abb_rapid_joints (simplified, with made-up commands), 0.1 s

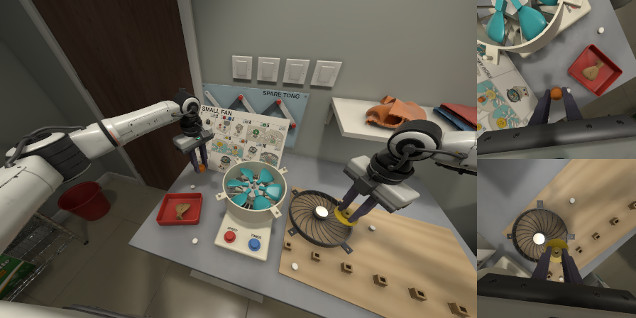R joints 105 53 -112 107 -85 78 -67, 443 -257 155, 0 0 -100, -87 -49 0, 26. L joints 77 35 -76 73 -102 93 95, 564 242 132, 0 0 -100, -86 52 0, 29. Torso joints 389. Base. Head 10 42. Camera 152 15 584, 73 13 -67, 18 -98 0
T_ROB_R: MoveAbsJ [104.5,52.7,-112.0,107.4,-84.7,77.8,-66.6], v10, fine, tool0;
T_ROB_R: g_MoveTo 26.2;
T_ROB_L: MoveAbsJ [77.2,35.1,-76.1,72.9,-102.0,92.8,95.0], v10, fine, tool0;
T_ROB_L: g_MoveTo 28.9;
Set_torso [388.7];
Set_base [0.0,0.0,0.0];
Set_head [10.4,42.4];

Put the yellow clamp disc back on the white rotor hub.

T_ROB_R: MoveAbsJ [106.1,45.9,-108.8,104.4,-80.9,80.6,-60.2], v300, fine, tool0;
T_ROB_R: g_MoveTo 0.4;
T_ROB_L: MoveAbsJ [79.1,36.5,-74.6,75.7,-100.8,96.1,104.7], v200, fine, tool0;
T_ROB_L: g_MoveTo 0.0;
Set_head [10.5,42.4];
